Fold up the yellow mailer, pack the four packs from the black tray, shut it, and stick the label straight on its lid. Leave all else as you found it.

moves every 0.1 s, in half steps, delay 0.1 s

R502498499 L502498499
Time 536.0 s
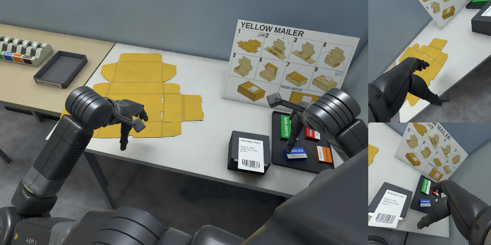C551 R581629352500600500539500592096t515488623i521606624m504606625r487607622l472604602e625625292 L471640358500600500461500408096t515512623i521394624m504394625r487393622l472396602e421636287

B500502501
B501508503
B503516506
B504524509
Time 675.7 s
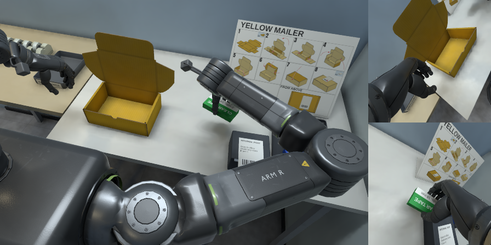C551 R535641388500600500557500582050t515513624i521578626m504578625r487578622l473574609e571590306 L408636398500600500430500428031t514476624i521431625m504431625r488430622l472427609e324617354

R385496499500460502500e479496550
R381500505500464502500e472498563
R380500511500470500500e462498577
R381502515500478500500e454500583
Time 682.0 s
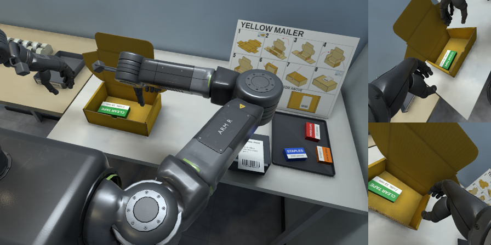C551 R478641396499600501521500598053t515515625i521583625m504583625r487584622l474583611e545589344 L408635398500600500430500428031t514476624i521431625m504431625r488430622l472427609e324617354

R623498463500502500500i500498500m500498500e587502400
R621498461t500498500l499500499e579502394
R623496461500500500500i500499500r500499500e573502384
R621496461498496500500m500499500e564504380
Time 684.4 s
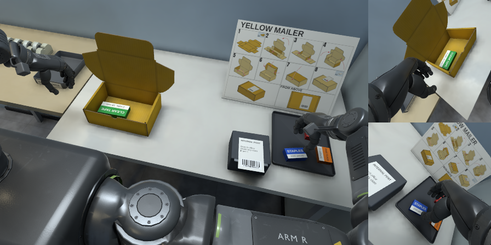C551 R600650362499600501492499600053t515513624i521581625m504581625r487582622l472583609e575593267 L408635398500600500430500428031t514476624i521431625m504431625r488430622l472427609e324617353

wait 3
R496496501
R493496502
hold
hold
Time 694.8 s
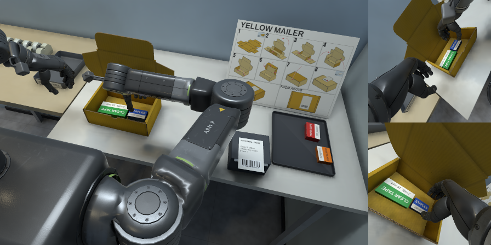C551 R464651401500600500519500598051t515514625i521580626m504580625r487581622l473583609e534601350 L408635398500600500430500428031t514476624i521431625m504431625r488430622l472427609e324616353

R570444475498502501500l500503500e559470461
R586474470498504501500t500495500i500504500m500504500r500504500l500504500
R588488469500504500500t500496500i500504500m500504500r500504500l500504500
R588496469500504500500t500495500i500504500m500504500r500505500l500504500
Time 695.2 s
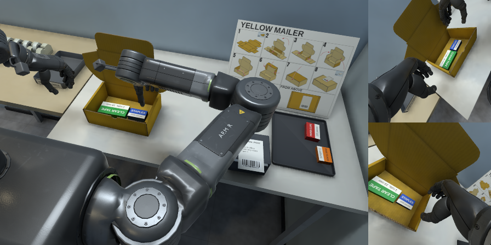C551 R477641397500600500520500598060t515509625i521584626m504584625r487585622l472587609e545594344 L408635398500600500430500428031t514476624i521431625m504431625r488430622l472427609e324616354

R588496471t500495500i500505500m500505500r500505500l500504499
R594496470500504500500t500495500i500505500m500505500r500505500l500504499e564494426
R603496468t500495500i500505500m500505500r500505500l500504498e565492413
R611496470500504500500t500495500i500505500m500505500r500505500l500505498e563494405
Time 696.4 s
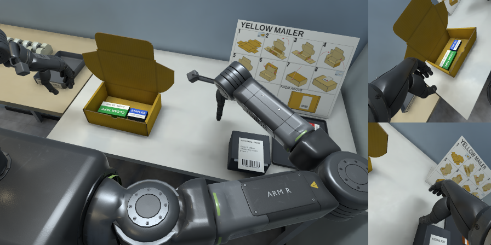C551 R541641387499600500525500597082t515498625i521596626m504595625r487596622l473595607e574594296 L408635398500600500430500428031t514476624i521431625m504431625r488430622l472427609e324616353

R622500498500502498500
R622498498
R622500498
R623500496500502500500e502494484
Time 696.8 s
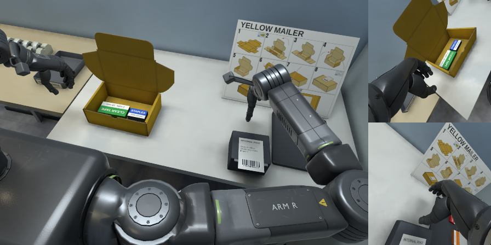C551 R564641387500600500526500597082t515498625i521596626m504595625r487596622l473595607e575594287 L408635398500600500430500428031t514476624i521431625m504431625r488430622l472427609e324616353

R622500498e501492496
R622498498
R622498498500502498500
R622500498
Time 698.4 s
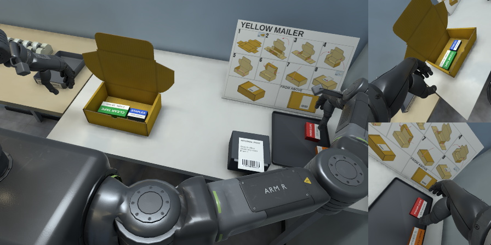C551 R622649387500600500528500596082t515498625i521596626m504595625r487596622l473595607e573598300 L408635398500600500430500428031t514476624i521431625m504431625r488430622l472427609e324617354

R496526501
R495546503500502500500
R495560503
R496566501e494520509
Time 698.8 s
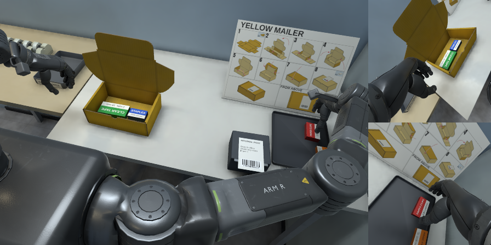C551 R622656387500600500529500596082t515498625i521596626m504595625r487596622l473595607e573599301 L408635398500600500430500428031t514476624i521431625m504431625r488430622l472427609e324617354

R496562499
R499546498
R496534499
R498516500
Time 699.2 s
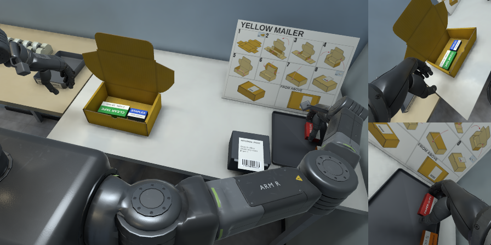C551 R622667387500600500529500596082t515498625i521596626m504595625r487596622l473595607e571604303 L408635398500600500430500428031t514476624i521431625m504431625r488430622l472427609e324617353

hold
hold
Rt500501500i500499500m500497500r500498500l500497501
Rt500507500i500493500m500491500r500493500l500495502
Rt500510500i500490500m500495500r500490500l499495502
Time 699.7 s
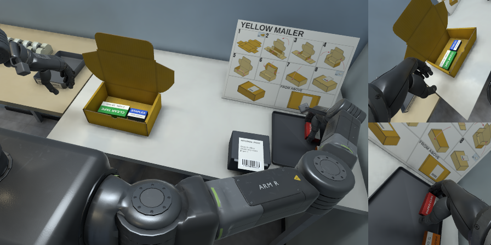C551 R622669387500600500529500596082t515498625i521595626m504595625r487596622l473594607e571605303 L408635398500600500430500428031t514476624i521431625m504431625r488430622l472427609e324617353

Rm500495500r500496500l499496501
Rt500503499i500497499m500496500r500496500
Rt500501500i500501500m500499500r500496500l500497500
Rt500507500i499498500m500498500
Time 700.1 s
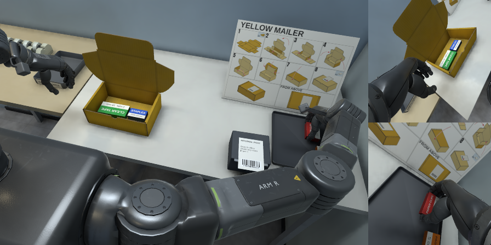C551 R622669387500600500529500596068t515505624i521588626m504588625r487588622l473587610e571605303 L408635398500600500430500428031t514476624i521431625m504431625r488430622l472427609e324617353

Rt501514500i499495500m500498500r500499500
Ri500494500m501497500r500498500
Rt500515500i500492500m501494500l500498500
Ri500491500m500493499
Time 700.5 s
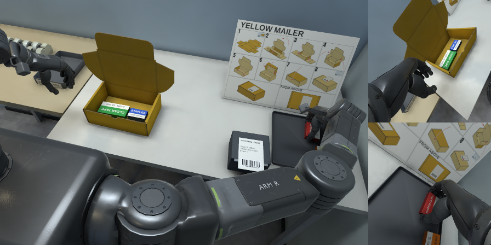C551 R622669387500600500529500596066t516507624i521588625m504588625r487587622l473586609e571605303 L408635398500600500430500428031t514476624i521431625m504431625r488430622l472427609e324617353

Rl500498500
Rt499515499i500492500
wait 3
R496496501
hold
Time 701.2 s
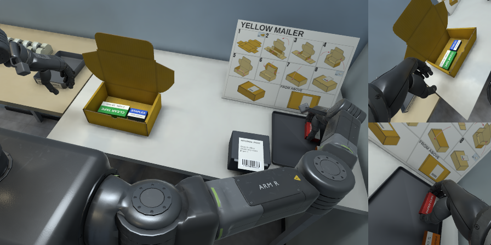C551 R622669387500600500529500596065t515506625i521587625m503587625r487587622l473583609e571605303 L408635398500600500430500428031t514476624i521431625m504431625r488430622l472427609e324617353

hold
hold
R497474497
R494450499
R484418500
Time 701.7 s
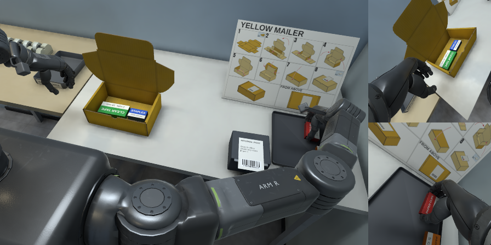C551 R621668388500600500529500596065t515506625i521587625m503587625r487587622l473583609e571604303 L408635398500600500430500428031t514476624i521431625m504431625r488430622l472427609e324617353

R468400502
R448390501
R427398502502498500500
R403428500
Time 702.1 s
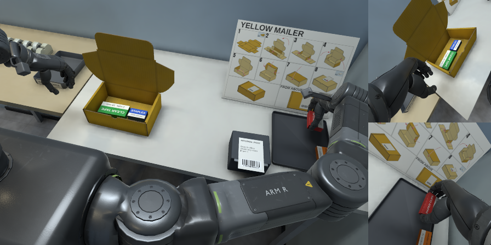C551 R617651388500600500529500596065t515506625i521587625m503587625r487587622l473583609e574598297 L409635398500600500430500428031t514476624i521431625m504431625r488430622l472427609e324617353

R385458499e507480454
R374482499500498500500e505488464
R370490500e503488472
R368496499
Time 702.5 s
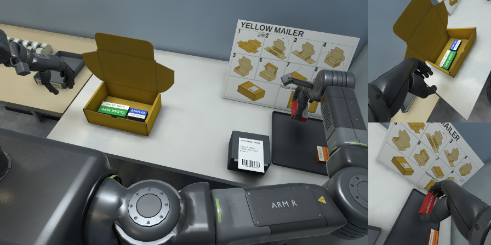C551 R597642388501600501528499596065t515506625i521587625m503586625r487587622l473583609e575593288 L408635398500600500430500428031t514476624i521431625m504431625r488430622l472427609e324616353

R368498499500498502500
R370496500
R372496498
R370496498
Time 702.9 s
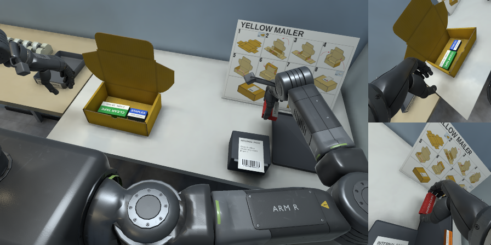C551 R572641388501600501527499596065t515506625i521587625m503586625r487587622l473583609e575593286 L408635398500600500430500428031t514476624i521431625m504431625r488430622l472427609e324617354

R370496498500498500500
R370496500
R372496500e492496554
R372498500500498502500
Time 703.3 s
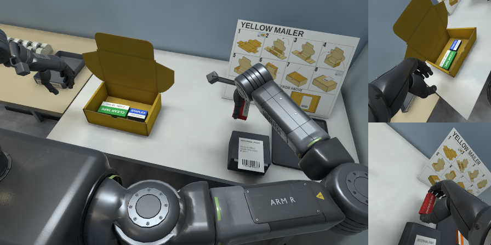C551 R548641387501600501526499596065t515506625i521587625m503586625r487587622l473583609e575594291 L408635398500600500430500428031t514476624i521431625m504431625r488430622l472427609e324617354

R372496498
R372498500
R371498504500498500500
R371500511498496500500e457500605
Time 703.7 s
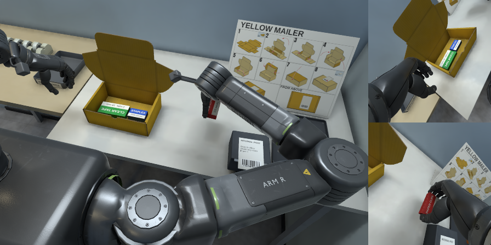C551 R524641387500600501526499597065t515506625i521587625m503586625r487587622l473583609e572594305 L408635398500600500430500428031t514476624i521431625m504431625r488430622l472427609e324617354

R372502515e445498610
R375504522e437498610
R378506527500498502500e426504605
R377506530502496500500e417506601
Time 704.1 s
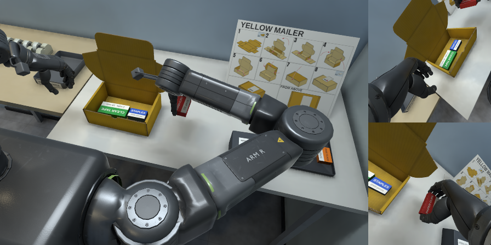C551 R500642390501600500524500597065t515506625i521587625m503586625r487587622l473583609e562594325 L408635398500600500430500428031t514476624i521431625m504431625r488430622l472427609e324617354

R379506531e410506595
R378508533500496500500e403508589
R380508535e399508580
R380506535500496502500e393506570
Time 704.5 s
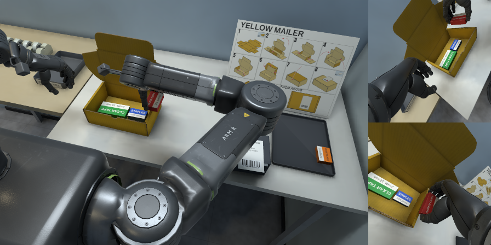C551 R476643396501600500522500598065t515506625i521587625m503586625r487587622l473583609e545595344 L408636398500600500430500428031t514476624i521431625m504431625r488430622l472427609e324617354

R378508533502496500500t498515499m501495500r501498500e390506561
R383506530502496500500e390506550
R389506530e395506541
R411504525e412506529
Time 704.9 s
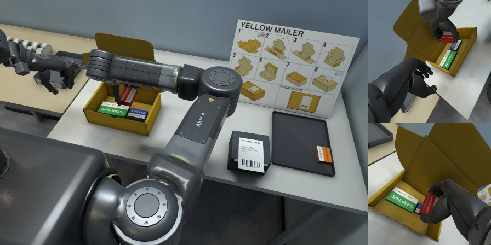C551 R453645403501600500520500598065t514506624i521587625m504587625r488587622l473583609e524596355 L408635398500600500430500428031t514476624i521431625m504431625r488430622l472427609e324616353

R435504519502498500500e433504518
R467500508
Rt501515499
hold
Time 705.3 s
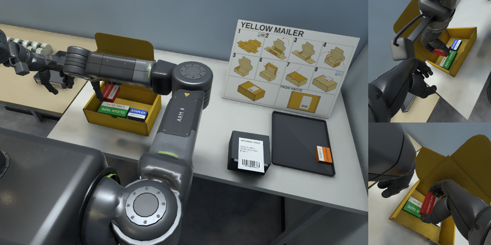C551 R439646407501600500519500598065t514506624i521587625m504587625r488587622l473583609e511597360 L408635398500600500430500428031t514476624i521431625m504431625r488430622l472427609e324616354

hold
hold
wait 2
R505498497
hold
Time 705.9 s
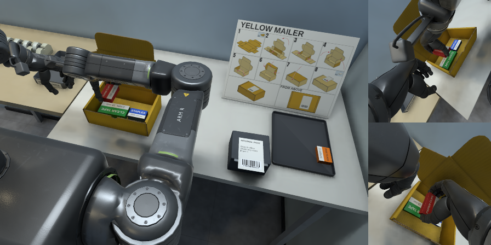C551 R439646407500600501519499598065t515506624i521587625m504587625r488587622l473583609e511597360 L408636398500600500430500428031t514476624i521431625m504431625r488430622l472427609e324616354

hold
hold
R502512499
R502528499
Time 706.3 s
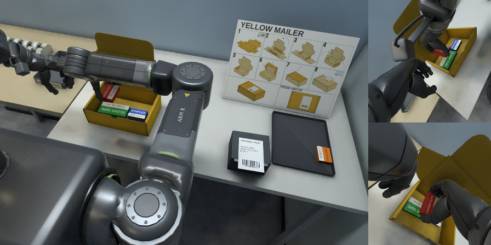C551 R439646407500600501519499598065t515506624i521587625m504587625r488587622l473583609e511597359 L408636398500600500430500428031t514476624i521431625m504431625r488430622l472427609e324616354

R502548499t502515499m499494499
R502558500
R502558500
R502552499e494524499
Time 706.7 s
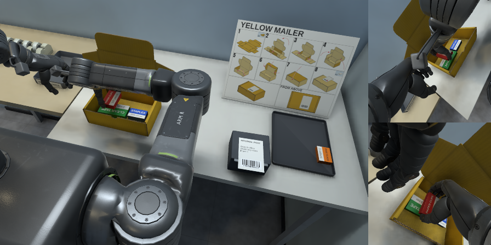C551 R439656407500600500519500598065t516506624i521587625m503586625r488586622l473583609e511602359 L408636398500600500430500428031t514476624i521431625m504431625r488430622l472427609e324616354

R501538496
R501526496t499514500i500493500m500495500
R500512498
hold
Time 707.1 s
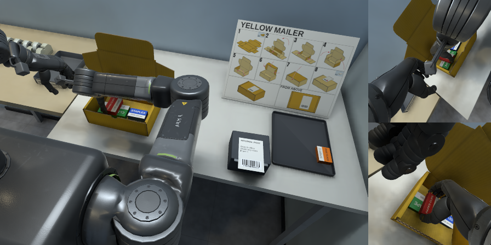C551 R439663407500600501519499598065t516506624i521587625m503586625r488586622l473583609e510606359 L408636398500600500430500428031t514476624i521431625m504431625r488430622l472427609e324617354

hold
Rt499515499
Rm501495499
Rt499508500i500496500m500497500r500499500
Rt501500500i500499500m499500500r500499500
Rt500499500i500501500m500501500r500501500l500501500
Rt500499500i500502500m500502500r500502500l500502500
Rt500498500i500503500m500503500r500503500l500503500
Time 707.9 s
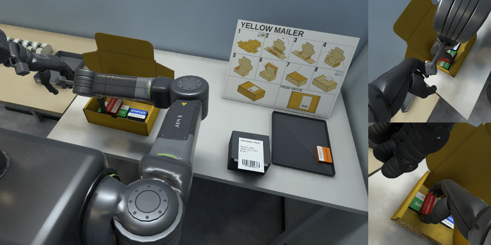C551 R439664408500600501519499598068t516504624i521587625m503587626r488586622l473583609e510606359 L408636398500600500430500428031t514476624i521431625m504431625r488430622l472427609e324617354

Rt500498500i500503500m500503500r500504500l500503500
Rt500496500i500504500m500504500r500505500l500505499
Rt499498500l500505499
Rl500504499
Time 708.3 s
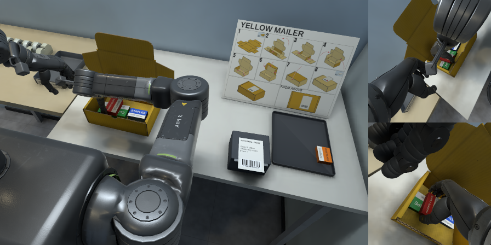C551 R439664407500600501519499598074t516502624i521591625m503591626r488591622l473588609e510606359 L408636398500600500430500428031t514476624i521431625m504431625r488430622l472427609e324617354

Rm501501500l500503499
R500488498l500503499
R500470498
R503438497
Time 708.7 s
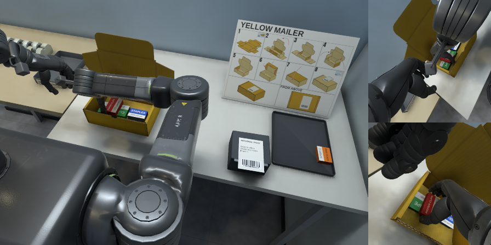C551 R439663408500600501519499598077t515501624i521593625m504593626r488593622l473594608e510606359 L408636398500600500430500428031t514476624i521431625m504431625r488430622l472427609e324617354

R503410497
R521400491e520444501
R552414480500502500500e548450491
R588442471i500499500m500499500e582466478
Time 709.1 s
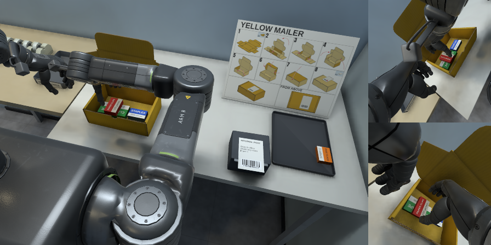C551 R441647407500600501519499598077t515501624i521593625m504593626r488593622l473594607e512599359 L408636398500600500430500428031t514476624i521431625m504431625r488430622l472427609e324617354

R610470464498504500500e598486465
R619488462t500501500r500499500l500499500e607496453
R619494462500504500500e605498444
R619498462l500499500e603498435
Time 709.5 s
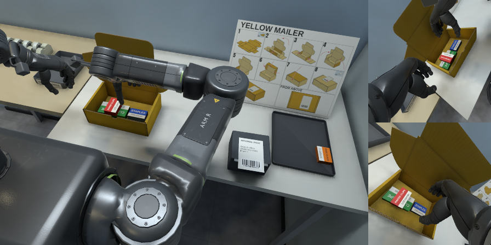C551 R462642401500600501521499598076t515501624i521592625m504592626r488593622l473593608e530595353 L408635398500600500430500428031t514476624i521431625m504431625r488430622l472427609e324617354

R619496462500502500500t500501500e601498427
R620496460498502500500i500499500m500499500e595498419
R620496460498504500500e591498412
R619496462t500503500r500499500e584496404
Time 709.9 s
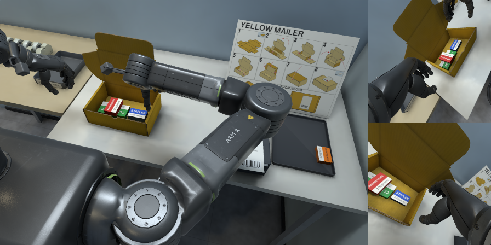C551 R484641394500600501522499597074t515502624i521591625m504591626r488592622l473593607e550594340 L408635398500600500430500428031t514476624i521431625m504431625r488430622l472427609e324617353

R620496465500502500500t500501500l500498501e578498396
R622494465500502500500e569496390
R620496465l500498501e563498384
R620498467i500499500m500499500e550496385
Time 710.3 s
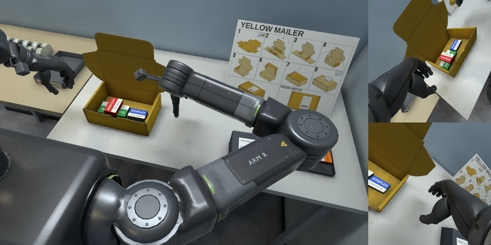C551 R507641387500600500524500597073t515503624i521591625m504591626r488591622l473591608e565594320 L408635398500600500430500428031t514476624i521431625m504431625r488430622l472427609e324617354

R621500469l500501500
R621500471
R621498471500498500500
R623498471
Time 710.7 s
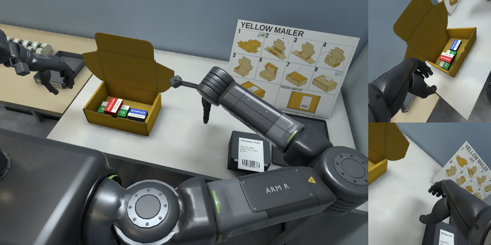C551 R530641382500600500524500597072t515503624i521590625m504590626r488591622l473592608e573593298 L408635398500600500430500428031t514476624i521431625m504431625r488430622l472427609e324616353

R621498471
R620500473500498498500
R620500473
R620500473500498500500
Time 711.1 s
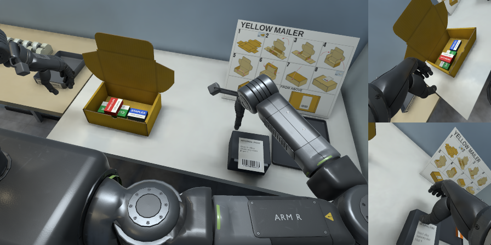C551 R553641377500600500522500597072t515503624i521590625m504590626r488591622l473592608e576593280 L408635398500600500430500428031t514476624i521431625m504431625r488430622l472427609e324616353

R620498473500498500500
R623498471
R620498473500498498500
R621500471
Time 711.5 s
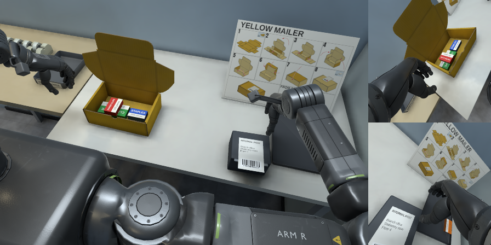C551 R576641372500600500521500598072t515503624i521590625m504590626r488591622l473592608e575592270 L408635398500600500430500428031t514476624i521431625m504431625r488430622l472427609e324616353

R618500472500498500500
R618500472500498500500
R620498473500498498500
R616506474500498498500
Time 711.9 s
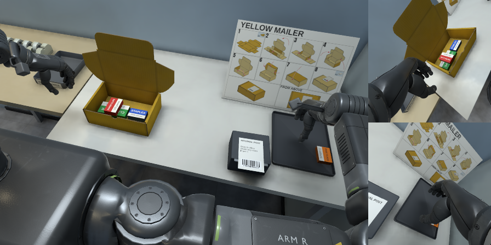C551 R600642366499600501520500598072t515503624i521590625m504590626r488591622l473592608e575592268 L408635397500600500430500428031t514476624i521431625m504431625r488430622l472427609e324616353

R609520476
R589532481
R566538486
R537530491
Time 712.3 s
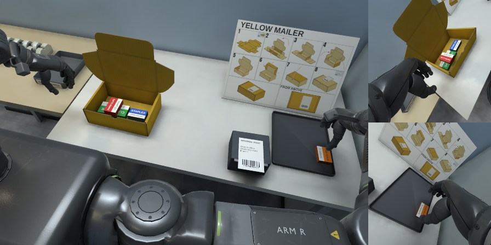C551 R619646362499600501519499598072t515503624i521590625m504590626r488591622l473592608e575593272 L409635398500600500430500428031t514476624i521431625m504431625r488430622l472427609e324616353

R516514496
hold
hold
hold
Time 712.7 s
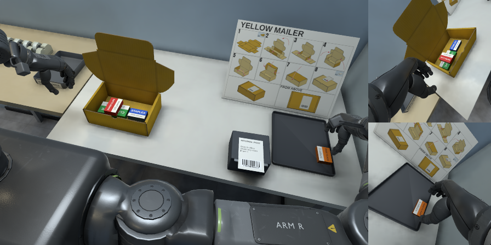C551 R623649362500600501519499598072t515503624i521590625m504590626r488591622l473592608e575595275 L408635398500600500430500428031t514476624i521431625m504431625r488430622l472427609e324616353

R498498500
hold
R496498501
R494498500
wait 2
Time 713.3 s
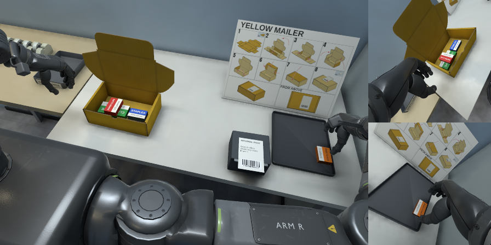C551 R622649362500600501519499598072t515503624i521590625m504590626r488591622l473592608e575595275 L408635398500600500430500428031t514476624i521431625m504431625r488430622l472427609e324616353

hold
R500512502
R501528502
R503552505498500500500
R505564505
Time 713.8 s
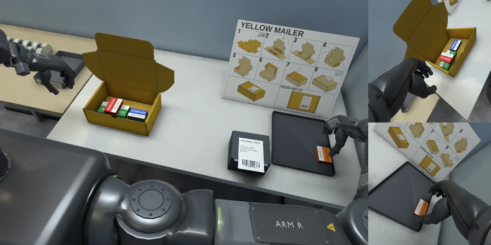C551 R623653362500600501519499598072t515503624i521590625m504590626r488591622l473592608e576595275 L408635397500600500430500428031t514476624i521431625m504431625r488430622l472427609e324616353

R503570503
R500564500
R498552500
R498538500
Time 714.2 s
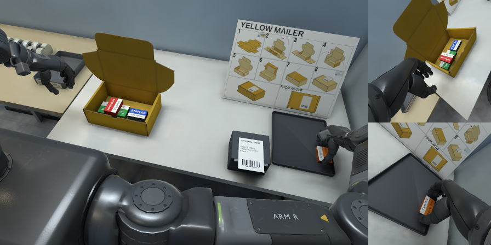C551 R623666363500600500519500598072t515503624i521590625m504590626r488591622l473592608e575598279 L409635398500600500430500428031t514476624i521431625m504431625r488430622l472427609e324616353

R498518500
hold
hold
Rt500503500i500497500m500497500r500498500l500498501
Rt500509500i500492500m500492500r500493500l500492501
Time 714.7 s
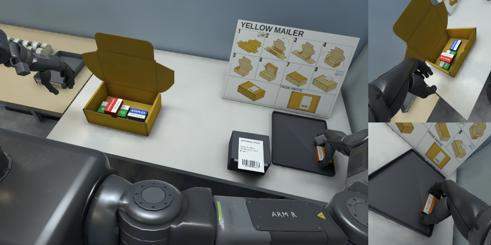C551 R623670362500600500519500598072t515503624i521590625m504590626r488591622l473592608e575600280 L408635398500600500430500428031t514476624i521431625m504431625r488430622l472427609e324616353

Rt500503500i500499500m500499500l500495501
Rt500508500i500497500m500498500r500493500l500495500
Rt500503500i500497500m500496500r500498500l499498500
Rt500504500r500496500l499497500
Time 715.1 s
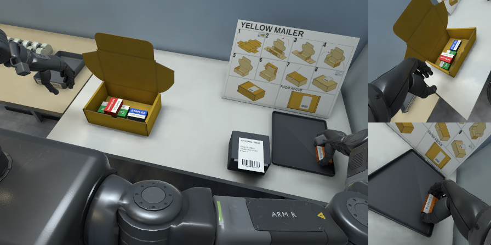C551 R623670362500600500519500598061t515510624i521586625m504586626r488584622l473585609e575600280 L408635398500600500430500428031t514476624i521431625m504431625r488430622l472427609e324616353

Rt499499500i500495500m500495500r500500499
Rt500505500i500499500m500501500r500500499l500498500
Rt500512499i500497500m500500499r500499500
Rt501518498i500495499m500499499r500498500
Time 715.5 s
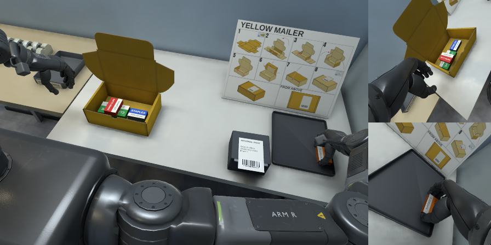C551 R623670362500600500519500598057t515511624i521583626m504583626r488583621l472582609e575600280 L408635398500600500430500428031t514476624i521431625m504431625r488430622l472427609e324616353

Rt501514498m500497499l500499500
Rt500514498i500491499m500494499l500497500
hold
hold
R498478500
